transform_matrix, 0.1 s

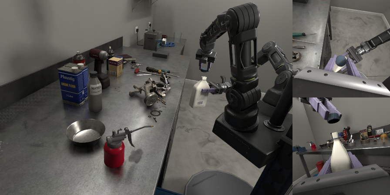R 462 4 905, 20 98 3, 98 -20 0, 53. L 467 10 1048, 32 -47 -82, -83 -56 0, 38. Camera -344 930 1426, 75 -46 -47, -48 -87 8
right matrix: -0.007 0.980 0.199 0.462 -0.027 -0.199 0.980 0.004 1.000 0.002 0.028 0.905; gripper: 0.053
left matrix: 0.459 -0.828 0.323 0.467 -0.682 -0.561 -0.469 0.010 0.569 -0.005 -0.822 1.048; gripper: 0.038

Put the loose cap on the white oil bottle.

right matrix: -0.007 0.980 0.198 0.462 -0.029 -0.198 0.980 0.004 1.000 0.002 0.029 0.906; gripper: 0.043
left matrix: 0.441 -0.843 0.308 0.462 -0.687 -0.538 -0.488 -0.001 0.577 0.004 -0.816 1.032; gripper: 0.000
